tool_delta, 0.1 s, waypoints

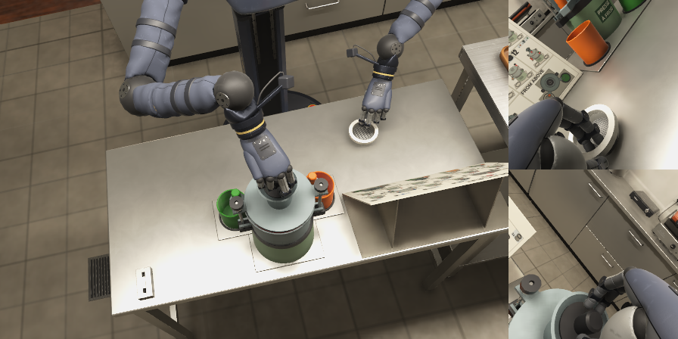R -31 841 428, 0 100 -1, 52 -1 -85, 30, tips 15 25 124, 24 69 125, 6 69 125, -10 41 65, -22 39 58. L 230 1152 771, -5 99 -15, 34 15 93, 10, tips 15 -34 125, 23 -61 125, 6 -58 126, -10 -40 66, -21 -39 60. Base. Camera 1178, -8 88 47, 100 9 0

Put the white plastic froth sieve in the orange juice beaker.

R500501500501501500501t500500500i500500500m500500500r500500501l500500500 L500500500500500500496t500498500i500503500m500501500r500500500l500500499 B500500500
